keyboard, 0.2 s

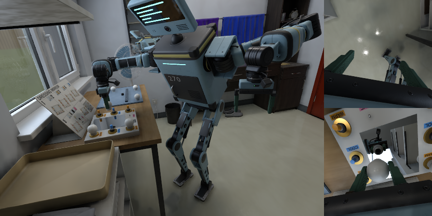R -361 351 949, 0 100 0, 16 0 -99, 48. L 342 302 628, 1 100 0, -94 1 33, 110. Base. Camera 474, -3 39 92, 100 9 0

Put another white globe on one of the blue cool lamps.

R> d13 f1 s45 q11 x8
